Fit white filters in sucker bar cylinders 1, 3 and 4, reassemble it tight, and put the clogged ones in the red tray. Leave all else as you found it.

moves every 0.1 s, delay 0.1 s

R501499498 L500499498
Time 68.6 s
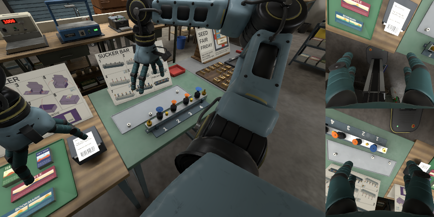C545 R485572359500600500445500417112t519434631i519566631m481566631r481434631e558521334 L432578290500600500556500583112t519566631i519434631m481434631r481566631e406539220 E444545

B500498499
B501493497
L501500499 B503486494
B505479491
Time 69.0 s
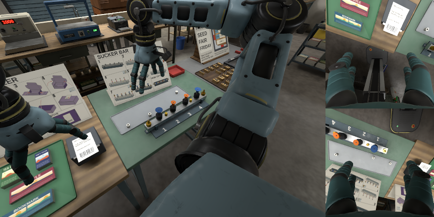C545 R486571360500600500445500417112t519434631i519566631m481566631r481434631e558521335 L432577290500600500556500583112t519566631i519434631m481434631r481566631e406539220 E444545

B506472488
R501501502 B507466485
B508460483
B509455480
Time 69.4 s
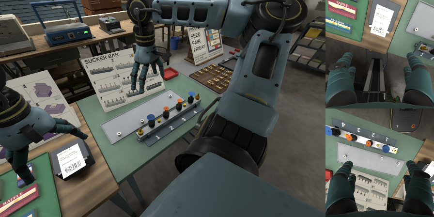C545 R485572360500600500445500417112t519434631i519566631m481566631r481434631e557521333 L432578290500600500556500583112t519566631i519434631m481434631r481566631e406539218 E444545

B510450478
B511446477
B511443476
B511441474
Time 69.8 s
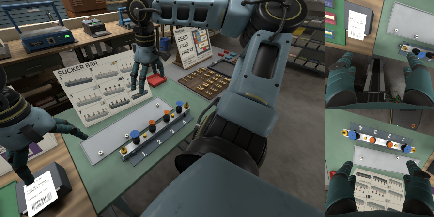C545 R485572360500600500445500417112t519434631i519566631m481566631r481434631e556521332 L432578290500600500556500583112t519566631i519434631m481434631r481566631e405539216 E444545

B511439473
B512438473
B512438473
B512440474
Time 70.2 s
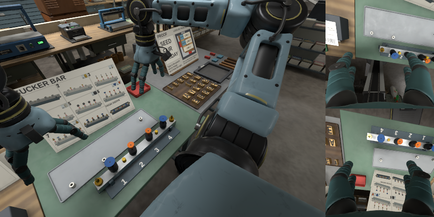C545 R485572359500600500445499417112t519434631i519566631m481566631r481434631e556521332 L432578290500600500556500583112t519566631i519434631m481434631r481566631e405539216 E444545

B511442475
B511444476
B510447477
B509452479
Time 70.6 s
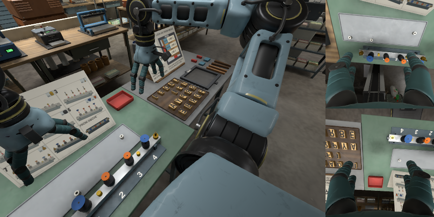C545 R485572359500600499445499417112t519434631i519566631m481566631r481434631e556521332 L432578290500600500556500583112t519566631i519434631m481434631r481566631e405539216 E444545

B509457481
B508462483
B506468486
B505475489
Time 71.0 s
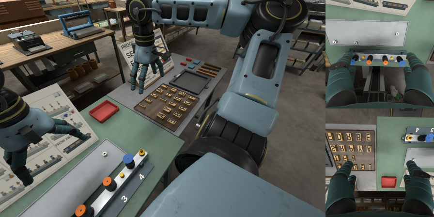C545 R485572359500600499445499417112t519434631i519566631m481566631r481434631e558520333 L432578289500600500556500583112t519566631i519434631m481434631r481566631e406539218 E444545

B504481492
L500499497 B503488495
hold
hold
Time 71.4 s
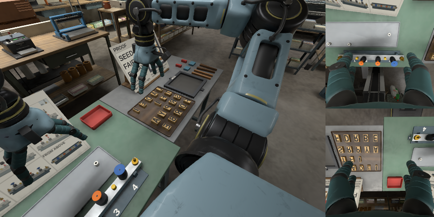C545 R485572359500600499445499417112t519434631i519566631m481566631r481434631e557520333 L432578289500600500556500583112t519566631i519434631m481434631r481566631e405539218 E444545

hold
hold
hold
hold
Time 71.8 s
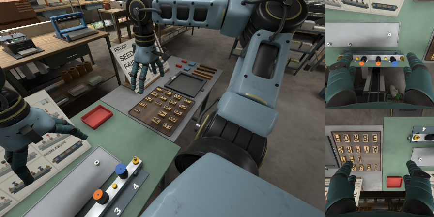C545 R485572359500600500445500417112t519434631i519566631m481566631r481434631e558521335 L432578290500600500556500583112t519566631i519434631m481434631r481566631e406539220 E444545

hold
hold
hold
E508502
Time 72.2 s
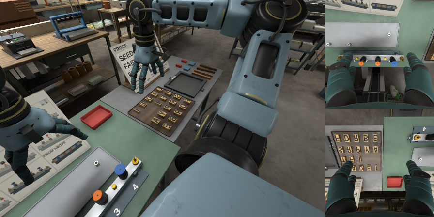C545 R485572359500600500445500417112t519434631i519566631m481566631r481434631e558521334 L432578290500600500556500583112t519566631i519434631m481434631r481566631e406539220 E444545

E530506
E562513
E596520
E622526
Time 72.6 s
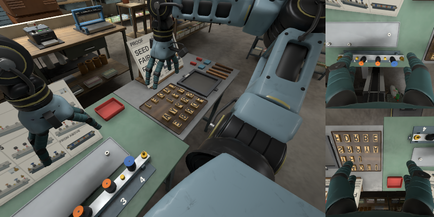C547 R505571360500600500433499426112t519434631i519566631m481566631r481434631e573520324 L442577300500600500568500574112t519566631i519434631m481434631r481566631e405539234 E453547

E636529
E636529
E621526
E593520
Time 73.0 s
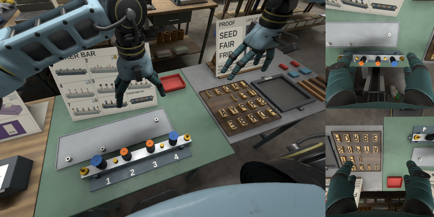C554 R574569339500600500404500474112t519434631i519566631m481566631r481434631e612518272 L488575321500600500597500526112t519566631i519434631m481434631r481566631e422536286 E485554

E556512
hold
hold
hold
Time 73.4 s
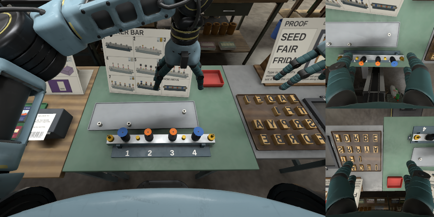C557 R598568317500600500400500499112t519434631i519566631m481566631r481434631e618517243 L511574322500600500600500501112t519566631i519434631m481434631r481566631e438536304 E500557

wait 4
R499500498500500501500
R499503496500499502500
R498506493501498505500
R496511490501495508500
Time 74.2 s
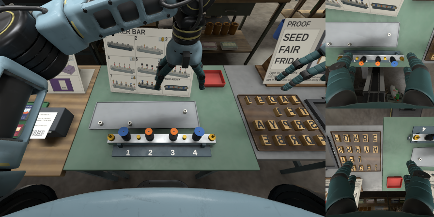C557 R598568317499600500400499499112t519434631i519566631m481566631r481434631e618518242 L511574322500600500600500500112t519566631i519434631m481434631r481566631e438536305 E500557

R492516489502493511500
R484520489502489514500
R473523490502485517500e513539495
R460524491503480519500e512546502
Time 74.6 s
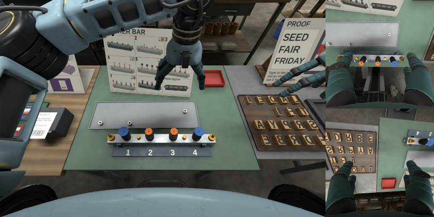C557 R595574313484599501402485489112t519434631i519566631m481566631r481434631e623529239 L511574322500600500600500500112t519566631i519434631m481434631r481566631e438536305 E500557

R446523493505474521500e510551511
R432519494506468521500e507552522
R419513494508462519500e501551535 Le501500499
R411506490509457517500e496544547
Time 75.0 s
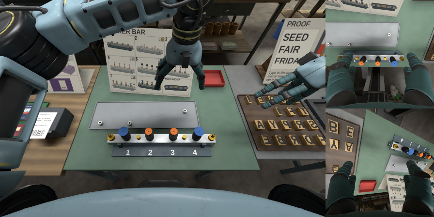C557 R576582311462592498416464459112t519434631i519566631m481566631r481434631e626546244 L511574322500600500600500500112t519566631i519434631m481434631r481566631e438535305 E500557

R406499484511452513500e489532556
R408494476512449509500e483518561
R414493468513448504500e479504562
R427495464513451499500e473492561
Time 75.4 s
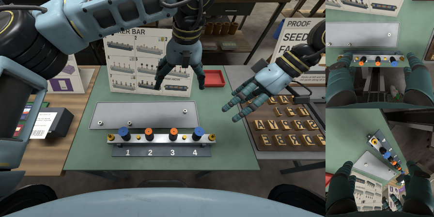C557 R549582307453587487450461423112t519434631i519566631m481566631r481434631e623554258 L511574322500600500600500500112t519566631i519434631m481434631r481566631e438535304 E500557

R444498469513460491500e471479557
R461500480513472484500e468470550
R474501491514482480500e469464542
R483501497515489480500e469463533
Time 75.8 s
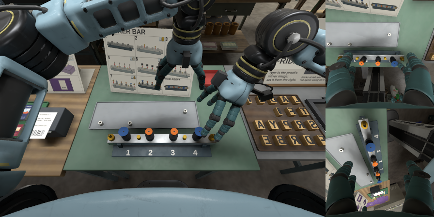C557 R529581297469593480492476403112t519434631i519566631m481566631r481434631e614549278 L511574322500600500600500500112t519566631i519434631m481434631r481566631e439535304 E500557

R490501500515493481500e472465524
R494501502513496484500e477470517
R497500502510498487500e482475511
R499499502507498492500
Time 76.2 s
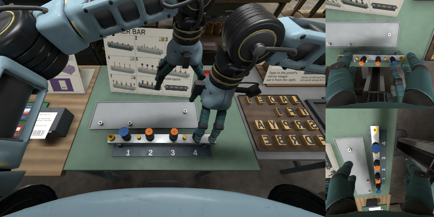C557 R526582297493600494499494400112t519434631i519566631m481566631r481434631e604538287 L511574322500600500600500500112t519566631i519434631m481434631r481566631e439535304 E500557

R499499501504499496500
hold
hold
hold
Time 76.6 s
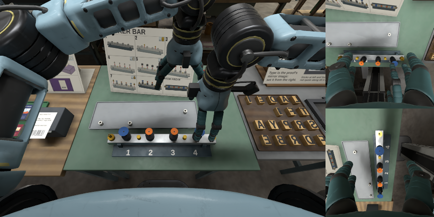C557 R525582298500600500500500400112t519434631i519566631m481566631r481434631e601533289 L511574322500600500600500500112t519566631i519434631m481434631r481566631e439535304 E500557

hold
hold
R499499497
hold
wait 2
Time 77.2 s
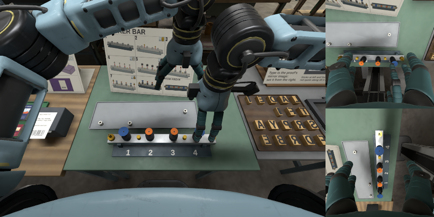C557 R525582297500600500500500400112t519434631i519566631m481566631r481434631e601533289 L511574322500600500600500500112t519566631i519434631m481434631r481566631e439535304 E500557

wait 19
Rt500511500i500490500m500490500r500510500 L497499498500498500500t500489500i500511500m500511500r500489500
Rt500512500i500488500m500488500r500512500 L494499496500495500500t500488500i500512500m500512500r500488500e495494499
Rt500511500i500489500m500489500r500511500 L489500493500489500500t500489500i500511500m500511500r500489500e488488497
Rt500511499i500490499m500490499r500510499 L484500490500483500500t500489499i500511499m500511499r500489499
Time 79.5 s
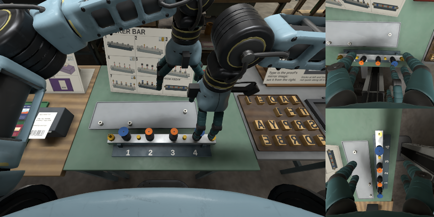C557 R525582297500600500500500400096t519444631i519557632m481557632r481443632e601533289 L510574321500600500600500503097t519556631i519443631m481443632r481557631e438535304 E500557

Rt500511499i500489500m500489500r500511500 L477500486500476500500t500489499i500511500m500511500r500489500
Rt500511494i500489497m500489497r500511497 L472499483500471500500t500488494i500511496m500511496r500489496
Rt500514486i500488490m500488490r500512490 L467499481500467500500t500486486i500512489m500512489r500488489
Rt500510488i500486485m500486485r500514485 L464499480500465500500t500491489i500515484m500515484r500485484
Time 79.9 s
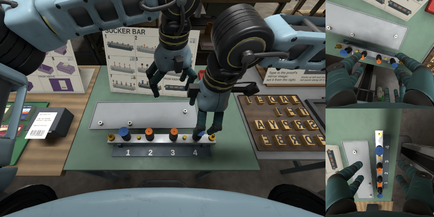C557 R525582297499600500500500400071t519458628i519545630m481545630r481455630e601533289 L503574317500600500595500531070t519542628i519456630m481456630r481544630e430532303 E500557

Rt500505492i500495491m500495491r500505491 L462501479499464500500t500495492i500505491m500505491r500495491
R499500499t500504495i500495493m500495493r500505493 L462504478499464500500t500496495i500505493m500505493r500495493
R499503499t500500499i500501500m500501500r500499500 L462514478499464500500t500498499i500501500m500501500r500499500
R499508499t500505498i500492498m500492498r500508498 L462525478499465501500t500492497i500512497m500512497r500488497
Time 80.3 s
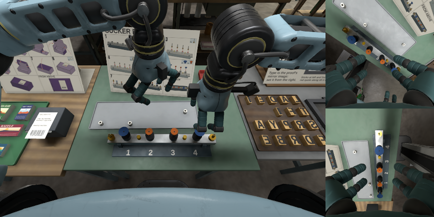C557 R525582297499600500500500400052t519467616i519535619m481535618r481465619e601533289 L489575310501600501571499571051t519533616i519466618m481466618r481534618e414532298 E500557

R499520499t500502498i500496496m500496496r500504496 L462540479499465501500t500498499i500504499m500504499r500496499
R499532499t500505498i500492498m500492498r500508498 L463551479499464501500t500493497i500511496m500511496r500489496
R500540499t500509496i500487495m500487495r500513495 L464554479499465500500t500500499i500499499m500499499r500500499
R500543499t500499500i500501499m500501499r500499499 L467550479499466500500t500503500i500496499m500496499r500503499
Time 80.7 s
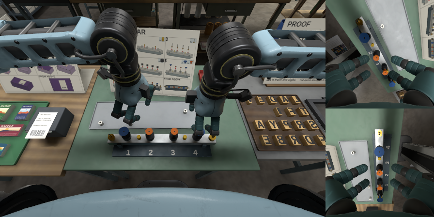C557 R525591297500600500500500400038t519472614i519527616m481527616r481473616e601538290 L477591303501600500536499593036t519527614i519475615m481475615r481525615e401538293 E500557

R500539498i500504499m500504499r500496499 L471541482499470500500
R500533498 L477533485500475501500
R500523498 L484523489500483501500t500501500
R501514499 L491514493500489501500
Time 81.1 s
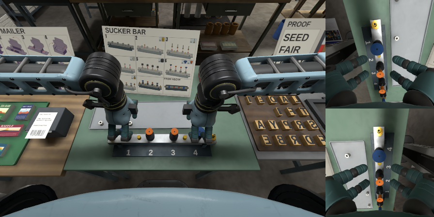C557 R525602297500600499500499400044t519469615i519530615m481530615r481470615e601542291 L469602298501600500508500600046t519531615i519469615m481469615r481530615e394543288 E500557

R501508499 L495507496500494500500
L497504498500496500500
R500502499
hold
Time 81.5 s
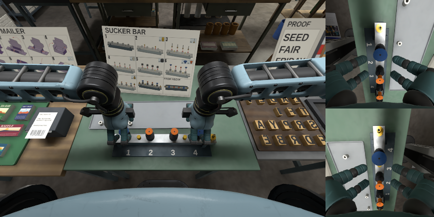C557 R525605297500600500500500400045t519469615i519531615m481531615r481469615e601544291 L467605297500600500500500600047t519531615i519469615m481469615r481531615e392545286 E500557

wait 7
R501499499 L500499498
hold
hold
hold
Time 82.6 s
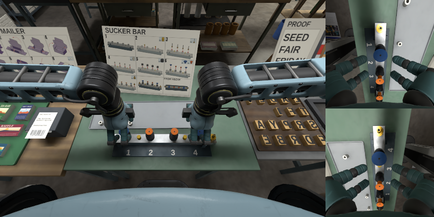C557 R525606297500600500500500400045t519469615i519531615m481531615r481469615e602544291 L467605297500600500500500600047t519531615i519469615m481469615r481531615e392545286 E500557

R502504499
R504509500
R505517500
R505523500e501506499
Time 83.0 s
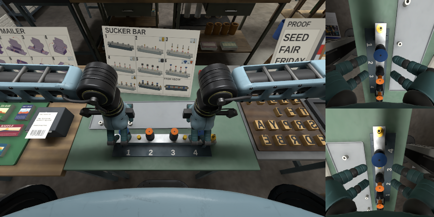C557 R526607298500600500500500400045t519469615i519531615m481531615r481469615e602545291 L467605297500600500500500600047t519531615i519469615m481469615r481531615e392545286 E500557

R504525499e499508500
R502523499t500505496i500495496m500495496r500505496
R501518498t500509494i500491494m500491494r500509494
R500512499t500509495i500491495m500491495r500509495
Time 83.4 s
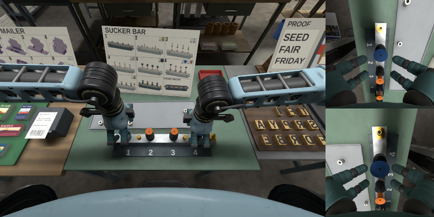C557 R527616298500600500500500400038t519474612i519527612m481527612r481473612e602548290 L467605297500600500500500600047t519531615i519469615m481469615r481531615e392545286 E500557

Rt500509498i500492497m500492497r500508497
R500502499t500512500i500492499m500492499r500508499
Rt500501500i500498499m500498499r500502499
Rt500502498i500494497m500494497r500506497
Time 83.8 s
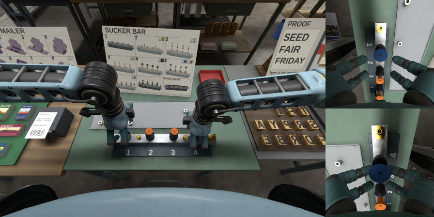C557 R527618298500600500500500400018t519484610i519519609m481519609r481481609e602549290 L467605297500600500500500600047t519531615i519469615m481469615r481531615e391545286 E500557

Rt500504500i500495500m500495500r500505500
Rt500505500
Rt500505500i500496501m500496501r500504501
Rt500500499i500499499m500499500r500501500
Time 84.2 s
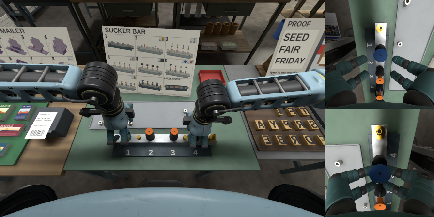C557 R527618298500600500500500400012t519487610i519515609m481514609r481486609e602549290 L467605297500600500500500600047t519531615i519469615m481469615r481531615e391545286 E500557

Rt500502497i500496496m500497497r500503497
Rt500504496i500493494m500495495r500505495
Ri500493495m500494496r500506496
Rt500505497i500492495m500495497r500505497
Rt500505498i500493496m500497499r500503499
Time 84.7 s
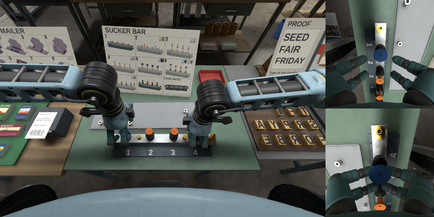C557 R527618298500600500500500400010t519487608i519513608m481509605r481491605e602549290 L467605297500600500500500600047t519531615i519469615m481469615r481531615e391545286 E500557

Rt500504499i500495498m500501501r500500501
Rt500502500i500497499m500503503r500497503
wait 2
R500499499
R500493499
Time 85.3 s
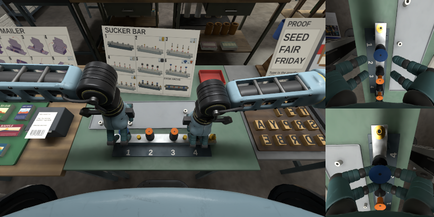C557 R527618298499600500500500400010t519488609i519514609m481510607r481490607e602549290 L467605297500600500500500600047t519531615i519469615m481469615r481531615e391545286 E500557

R500486499
R500477499m500500499r500500499
R499473499t500503498i500496497
R497479502i500495497m500499499r500501499
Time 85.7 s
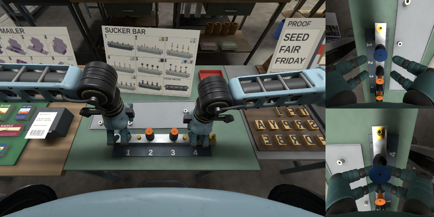C557 R527614298499600500500500400010t519488609i519514609m481510607r481490607e603547290 L467605297500600500500500600047t519531615i519469615m481469615r481531615e391545286 E500557

R494487506m500498499r500502499
R485495517m500499499r500501499 L500500499
R476498528t500502499i500497498m500501501r500499501
R466500539
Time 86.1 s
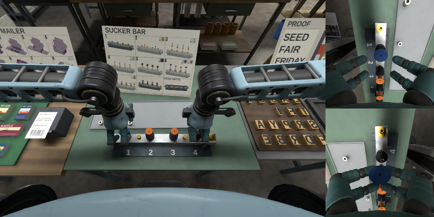C557 R525608300500600500500500400009t519488609i519513609m481509606r481491606e601545292 L467605297500600500500500600047t519531615i519469615m481469615r481531615e391545286 E500557

R460501547i500496497m500501500r500499500
R457506550501500500500t500503498i500495497m500499499r500501499
R458515549i500494496m500498498r500502498
R465529541t500504497i500493496m500497498r500503498e457513517
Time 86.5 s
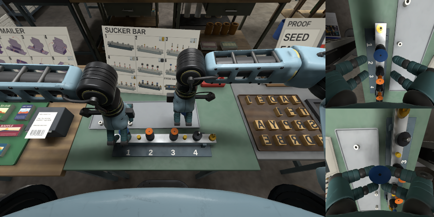C557 R511609317500600499500499400009t519488609i519513608m481510606r481490606e583546302 L467605297500600500500500600047t519531615i519469615m481469615r481531615e392545286 E500557

R473543531e465519511
R484550519t500505497i500493495m500498499r500502499
R492551509i500492495m500498499r500502499
R498546503i500492496
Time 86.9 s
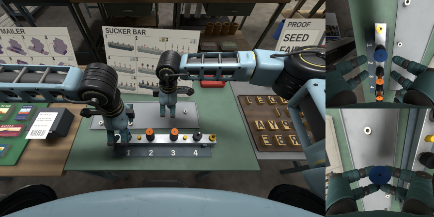C557 R503622326501600498500498400008t519488608i519513608m481507605r481493605e574552304 L467606297500600500500500600047t519531615i519469615m481469615r481531615e392545286 E500557

R501541500i500493496m500499500r500501500
R501533499t500504498
R501527499m500500501r500500501
R501518499i500494497
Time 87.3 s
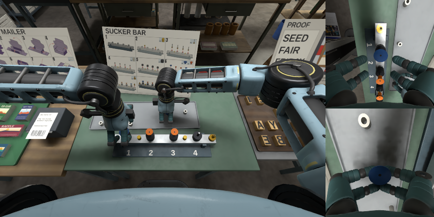C557 R502636328500600499500499400008t519489608i519512608m481507605r481493605e571559304 L467606297500600500500500600047t519531615i519469615m481469615r481531615e392545286 E500557

R501512499t500503499i500496498m500501501r500499501
Rt500502500i500498499m500503502r500497502
hold
hold
